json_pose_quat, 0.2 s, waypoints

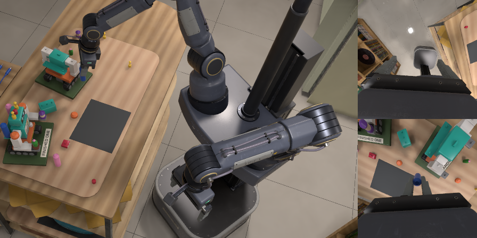R 424 -464 1023, 19 -8 -98, -40 -91 0, 19. L 475 198 1190, 0 0 -100, 0 -100 0, 110. Base. Camera 860 432 2237, -42 -36 -83, -79 60 13
{"right": {"position": [0.424, -0.464, 1.023], "rotation": [0.019, 0.973, -0.205, 0.103], "gripper": 0.019}, "left": {"position": [0.475, 0.198, 1.190], "rotation": [0.000, -1.000, 0.000, 0.001], "gripper": 0.110}, "base": [0.000, 0.000, 0.000]}

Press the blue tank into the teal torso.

{"right": {"position": [0.440, -0.486, 1.070], "rotation": [0.022, 0.974, -0.201, 0.100], "gripper": 0.000}, "left": {"position": [0.476, 0.199, 1.189], "rotation": [0.000, -1.000, 0.000, 0.000]}}
